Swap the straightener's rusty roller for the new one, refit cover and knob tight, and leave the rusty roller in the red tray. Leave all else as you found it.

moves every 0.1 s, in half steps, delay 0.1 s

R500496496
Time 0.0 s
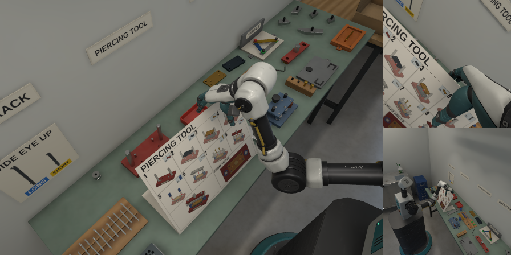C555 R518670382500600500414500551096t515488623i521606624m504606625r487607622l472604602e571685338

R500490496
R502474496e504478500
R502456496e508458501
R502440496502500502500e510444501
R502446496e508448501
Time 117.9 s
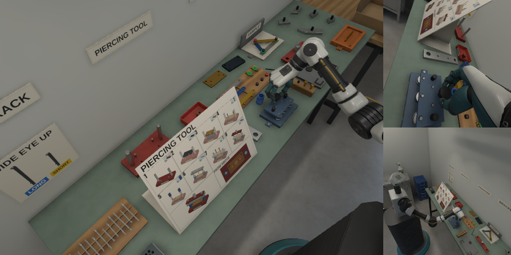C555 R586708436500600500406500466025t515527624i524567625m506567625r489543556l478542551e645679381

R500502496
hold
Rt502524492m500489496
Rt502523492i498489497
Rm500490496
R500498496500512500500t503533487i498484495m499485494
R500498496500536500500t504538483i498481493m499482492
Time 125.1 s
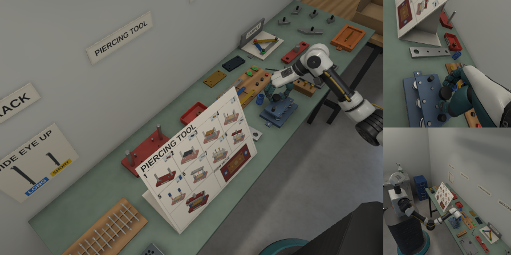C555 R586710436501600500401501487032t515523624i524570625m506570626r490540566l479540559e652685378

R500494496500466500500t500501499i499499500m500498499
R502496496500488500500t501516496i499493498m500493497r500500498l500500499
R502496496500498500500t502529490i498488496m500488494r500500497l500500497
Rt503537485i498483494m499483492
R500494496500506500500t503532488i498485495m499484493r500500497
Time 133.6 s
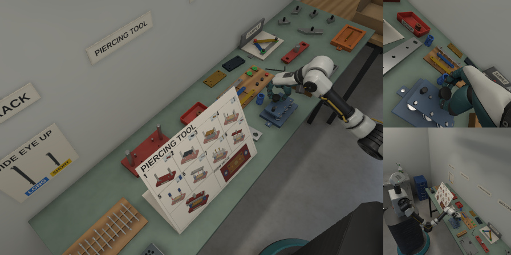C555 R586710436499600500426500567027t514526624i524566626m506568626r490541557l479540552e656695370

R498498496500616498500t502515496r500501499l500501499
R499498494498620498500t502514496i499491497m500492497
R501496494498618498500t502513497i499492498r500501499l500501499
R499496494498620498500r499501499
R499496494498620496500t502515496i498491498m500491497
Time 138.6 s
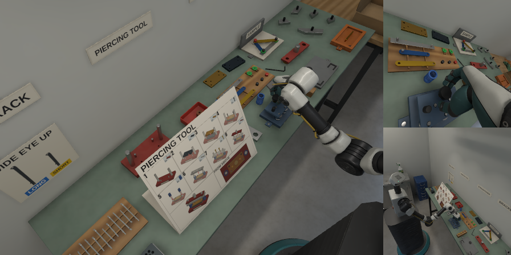C555 R586710436500600500478500598037t515521624i524572625m506573626r490541561l479539555e635701359

R500496496498388502500r500500502l500501503
R502496496498390502500r500500502
R502496498498392502500l500500503
R502494500498394502500r500500502
R500494500498396502500
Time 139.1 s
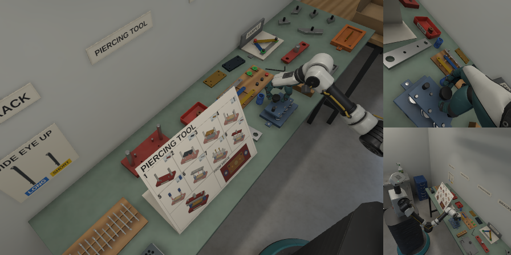C555 R586711436501600500406501535037t515521624i523572625m506573626r490541564l478540558e657693372

R500494500498404502500t500505500i500495500m500494500r500500502l501500501
R500496500500420502500
R500496498500442502500i500495500m500494500
R500494496500470500500i500499500m500498499
Rt502519495i499491498m500491496r500500498l500500498
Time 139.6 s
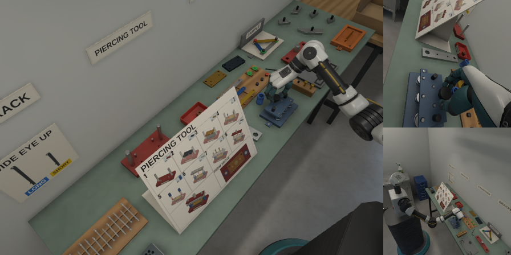C555 R586710436500600499406500467029t515524625i523568626m506568626r491541566l479540559e646681380

Rt503534487i498485495m499485493r500500497
R502496496t504536485i498483494m499483492l500500497
R500496496500510500500t503530489i498485495m500485494r499500497
R500496496500530500500t502522493i499489497m501488496r499500497l501500498
R500496496502556500500t502520494i499490497m501489496l501501498
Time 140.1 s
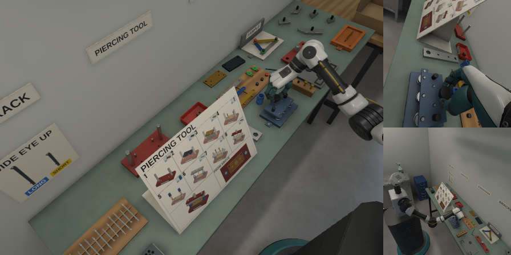C555 R586711436500600499405500470025t515526624i523567625m506567625r490541563l479540556e645681380

R500496496502580500500t501517495i499492498m500491497r500500497l501501498
R500496496500596500500t501513497i499494499m499492498l500500498
R501496494500604500500t502513497r500501497l500500498
R501496494500608500500t503515496i499493498m499491497l500500498
R500498496500608500500r500501497l500501498
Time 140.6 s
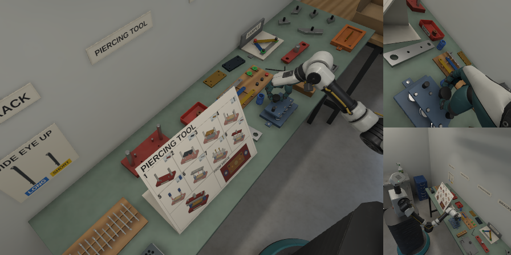C555 R586710436500600500411500545026t513526624i524567626m506568626r490541559l479540553e658691373

R498498496500610498500r500501498
R498496496500614498500t503516496i498492498m500490497l500501499
R498496496500618498500t503520494i498490497m500488496r500501499l500501499
R499496494500618498500t503521494i498489497r500501499
R499496494500620498500
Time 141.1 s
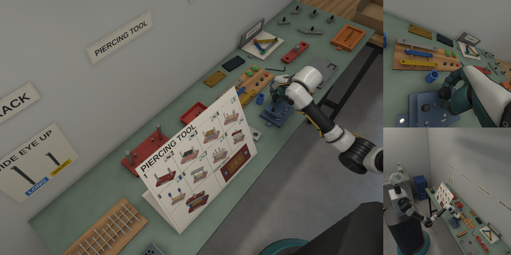C555 R586710436498600500489500599026t515526624i524567625m506567626r490542556l478542551e639701360

R498496496498620498500
R496496496498618496500t503518495i499490498m500489496
R497496494498602496500t501508498i499496499m500495498
R499496494500578498500t500499500i500501500m500501500
R499496494500532500500t500497500i500503500m500502500
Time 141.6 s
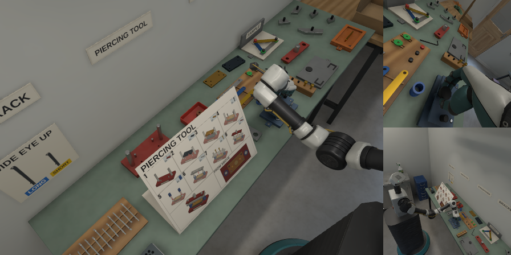C555 R586711436499600501576500565027t514526624i524568626m506568626r490543556l478542551e615690359

R499496494498480500500t500495500i500504500m500504500
R501498494498434500500
R502496496498404500500
R502496498500388500500
R502496498500382500500m500501500r500499501l500500501
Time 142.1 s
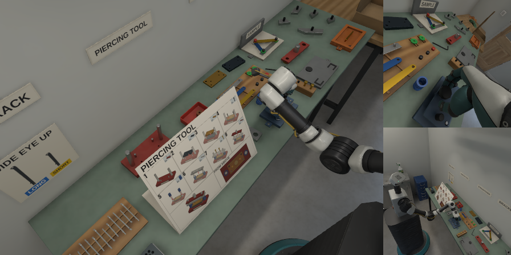C555 R585711436499600499544501590036t514521624i524572626m506572626r490543556l478542551e619694357

R502496498500380500500r500499504l500500503
R502496498500382500500t501500500l501498505
R502496498500384502500m501500500r500499507l500499503
R502496496500386502500l501498505
R500496498500390502500r500499505
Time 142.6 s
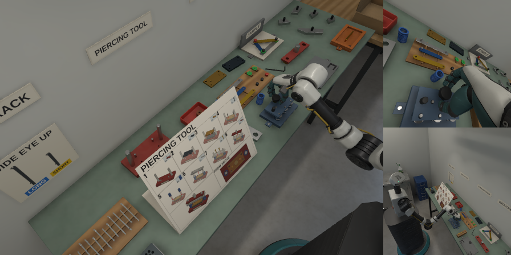C555 R586711436501600500444500583037t515521624i524572625m506573626r490541562l478541555e646700363

R500496498498392502500
R500494500498394502500l500500502
R502494500498396502500l500500501
R502494500498400502500t500504500i500495500m500494499r500500501
R502494500498416502500
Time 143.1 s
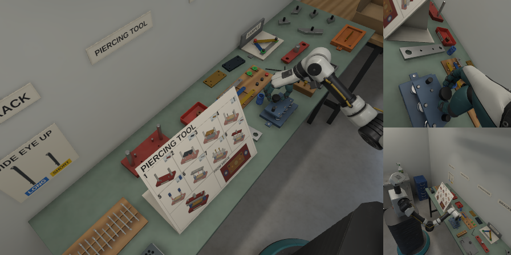C555 R586711436501600500400501503037t515521624i524572625m507573626r490540566l479539559e655688376

R500494498500442502500i500495500m500494500
R500496496500490500500t500503500i500499500m499500500
R502496496500538500500t500508499i499495499m500497499r500500499
R502496496500574500500t502525493i498488497m499490496r500500497l500500498
R503496494500594500500t504533487i498483494m499484493
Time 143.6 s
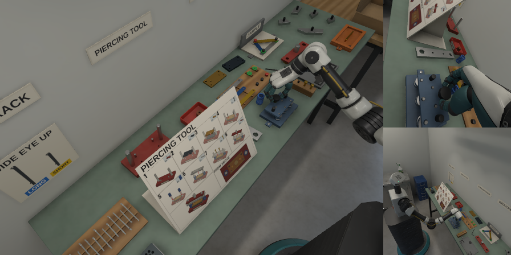C555 R586711436500600499401500489028t514525624i524568626m506568625r490540566l479539559e650683379

R501496494502604500500t504526491i498485496m499486495r500500497l501500497
R498496496502606500500i498484495m500485494r500500497
R498496496500608500500t505526491i497483495m500484494l501501498
R498496496500612498500r500500497l500500498
R498496496500614498500t504520494i498487496m500489496r500500497l500500498
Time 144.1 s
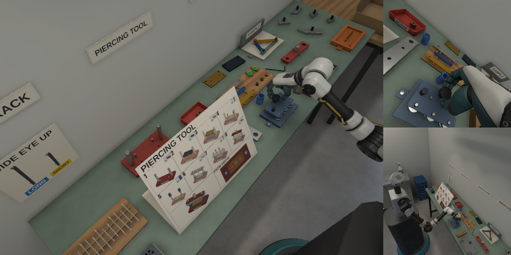C555 R586711436499600499431500573025t514527624i524567626m506568625r490540561l479540556e655696369

R498496496500616498500t503517495i499489497m500490497l500500498
R498498496500618498500t503515496i499490497m501492497r500501497l500501498
R498498496500620498500t503513497i499491498m500493498l500501498
R496496496500620498500t503512497i498492498l500501498
R496496496498618498500t503513497i498491498m500492498r499501499
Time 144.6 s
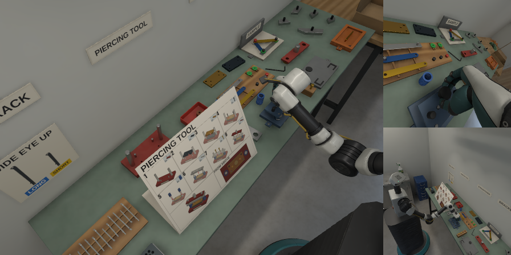C555 R586711436498600500527500596026t515526624i525567626m506568625r491541557l479541552e629699357

R497496494498606498500t501507499i499496499m500496499
R497496494498584498500t500501500i501500500m501500500r500500501l500500501
R499496494500542498500t500498500i500502500m500502500
R499496494498490498500t500496500i500504500m500504500
R501498494498442500500t501495500i500504500
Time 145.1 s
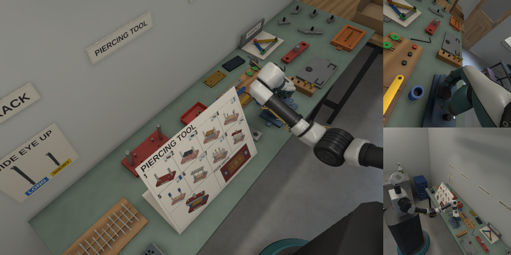C555 R585711436499600501581500559030t514525624i525569626m506570626r490541558l478541552e612686360

R500496496498408500500
R502498496500390500500m500501500
R502496496500384500500
R502496498500382500500r500499501l500499501
R502494498500382502500i499500500r500498503
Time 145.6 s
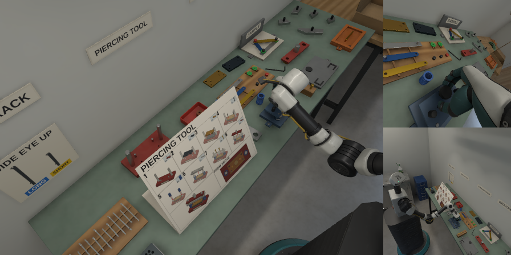C555 R586711436500600500507500600037t515521624i525573626m506573626r490541558l478541553e628699357

R502496498500384502500r500498503l501498503
R500496498500386502500t500501500r500500505l501498503
R500496498500388502500l501499505
R500494498498392502500r500501503l500501503
R502494500498394502500l500501503
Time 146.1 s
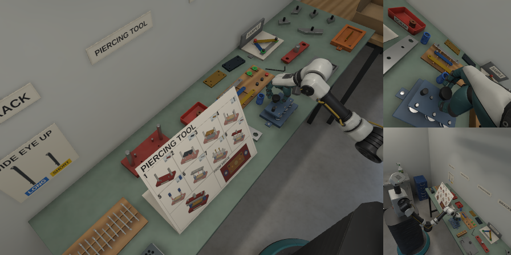C555 R586711436501600500419500558037t515521624i524573626m506573626r491540564l479538557e654697368

R502494500498396502500r499500502
R502494500498398502500t500505500i500493499m500494499
R500494500498412502500
R498494498500432502500i500494500m500494500
R500496496500458500500t500505499i499498499m500498499
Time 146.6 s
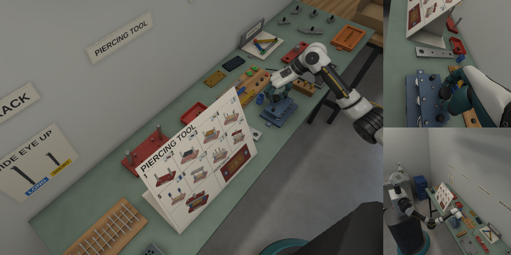C555 R586711436500600499403500478029t515524625i524568625m506569625r490540566l479539559e650684379

Rt501521494i498491497m500492497r500501498l500500498
Rt503535486i498484494m500486493r500500497
Rt504537484i498482494m499484493l501500497
R500494496500504500500i498481494m499483493r500500497
R500494496502522500500t503535485r500500497l501501498
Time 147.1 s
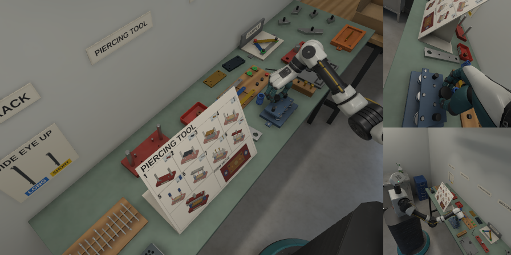C555 R586711436500600499406500466025t515527624i524567625m506567625r490540563l479539557e645680380

R500494496502544500500t503532487i498483495m500484494l501500498
R500494496500570500500t502528490i498486496m500487495r500500497l500500498
R500494496500592500500t502522493i498489497m500490496l500500498
R500494496502602500500t502517495i498491498m500492497r500501497l500500498
R498496496502606500500t502513496i498493498m500494498l500501498
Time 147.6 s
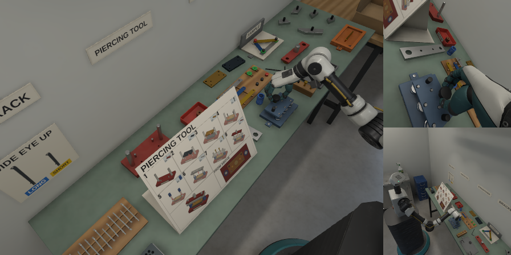C555 R586711436500600499402500520026t514527624i524567625m506568625r490540559l479540554e656688376

R498496496500608500500t501509498i499494499m501495499r500501498l500501498
R498496496500610500500t501511497m500494498r500501498
R498496496500614500500t502518495i499490497m500491497r500501499l500501499
R498496496500616498500t504524493i498488497m499488496r500502499
R498496496498618498500t504524492i498488496
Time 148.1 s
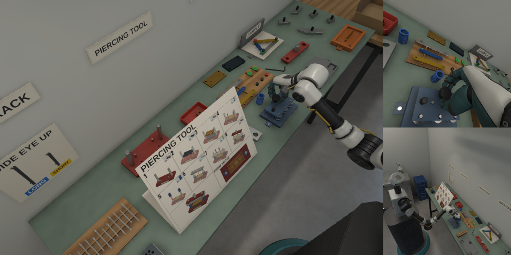C555 R586711436498600500461499592026t513526624i524567625m506568625r490541556l478541552e647700363

R498496496498620498500t504525492i498487496m500487495
R498496496498620498500t504524492
R499496494498618496500t504523493m500488496
R499494494498610496500t502514496i499493498m500493497
R499494494500588498500t500503500i500499500m499499500
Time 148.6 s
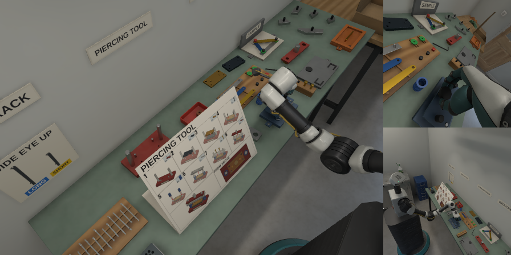C555 R586711436499600500560500580026t514527624i524567625m506568625r490543556l478542551e620695357

R499494494500552498500t500498500i500502500m500502500
R499494494498500500500t500496500i500504500m500503500
R501496494498452500500t501496500m500503500
R503498494498414500500t500497500
R502498496498392500500
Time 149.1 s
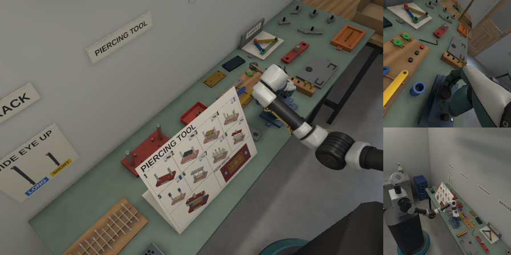C555 R585711436500600501567500574034t514523624i525571625m506572626r490543556l478542551e615689358

R502498498500382500500
R502496498500382500500
R502496498500380500500t500499500i499501500r500499502l500499501
R502496498500384502500t501499500r500498506l501497503
R502496498500384502500r500499505l501498505
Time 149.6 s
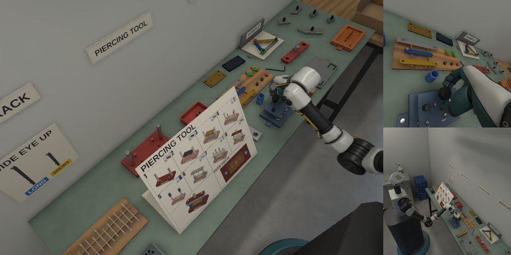C555 R586711436500600500471500596036t514522624i524572625m506573626r490542557l478541552e638701360

R502496498498386502500r500499503
R500496498498388502500r500500502l500500502
R500496498498392502500r500500502l500500502
R500494500498394502500r500500502
R502494500498400502500t500502500i500498500m500497500r500499504l500500503
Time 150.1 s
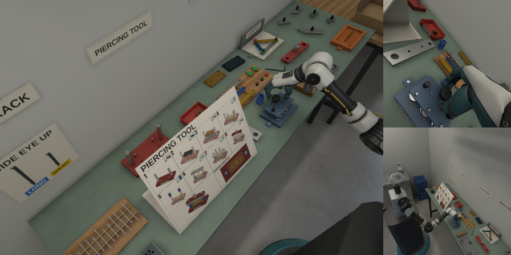C555 R586711436501600500404501528036t515521624i524573625m506573626r490541563l478539557e657692373

R502494500500410502500t500504500i500495500m500494499
R500496498500426502500t500504500
R500496496500454500500t500504500i500495500m500496500
R500494496500480500500t500501500i500499500m500499500
Rt501518495i499492497m500493497r500501498l501500499
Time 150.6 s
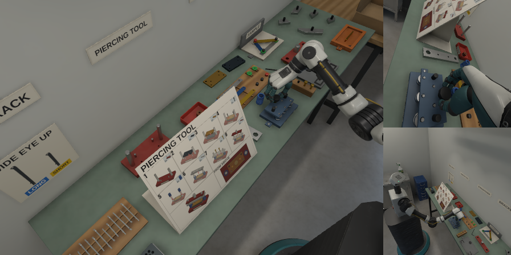C555 R586711436500600500406500467029t515524624i524568626m506568625r490540566l478539559e645681380

R502496496500500500500t503532488i498485495m500485494r500500497l501500497
Rt504538484i498481494m499482492
R500494496500504500500t505542479i497478492m499479490r500500497
R500494496500510500500t505542479m499478490r500500497l501500498
R500496496500526500500t506544478i497476491m500477489l501501498
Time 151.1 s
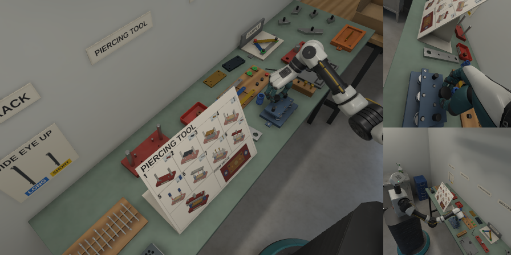C555 R586711436500600499405500468024t515527624i524567625m505567625r490540563l479539557e645680380

R500496496502544500500i497476491r500500497l501501498
R500496496502556500500l500500498
R500496496500558500500r499500497l500500498
R500496498500560500500
R500496498500560500500r500501498l500501498
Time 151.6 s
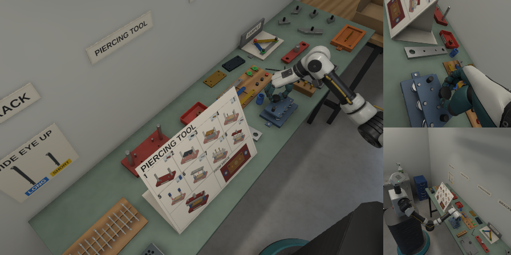C555 R586711436500600499400500509024t514527624i524566625m505566625r490540559l479540553e655687377

R500496498500560500500
R500496498500558500500
R500496498500560500500r499501499l500501499
R500496498500560498500
R500496498500558498500
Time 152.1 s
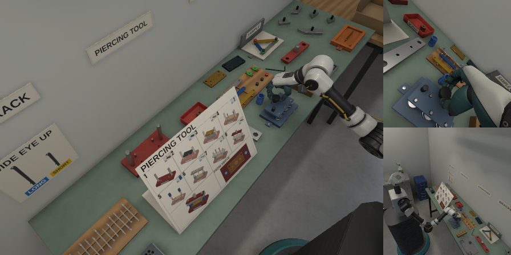C555 R586711436499600499419500558024t514527624i524566625m505566625r490541557l479541551e657694371

R500496498502560498500r500502499
R500496498502560500500
R502496498500560500500
R502496498500560498500
R502496498500560498500
